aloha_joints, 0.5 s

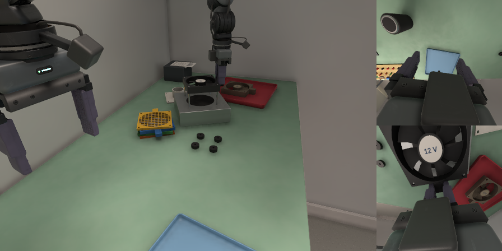R joints 77 60 -116 118 -58 -23 101, 326 -297 141, 0 0 -100, 67 -75 0, 22. L joints -59 87 42 139 -80 -14 135, 251 390 269, 0 0 -100, 0 -100 0, 94. Torso joints 745. Base. Camera -56 527 453, 47 -73 -50, -84 -54 -2
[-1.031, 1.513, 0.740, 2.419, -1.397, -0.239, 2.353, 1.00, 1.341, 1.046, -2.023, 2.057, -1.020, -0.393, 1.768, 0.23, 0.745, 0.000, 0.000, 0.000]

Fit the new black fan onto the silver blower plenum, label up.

[-1.031, 1.513, 0.739, 2.419, -1.397, -0.239, 2.353, 1.00, 1.234, 0.988, -2.037, 1.935, -0.904, -0.423, 1.686, 0.00, 0.745, 0.000, 0.000, 0.000]
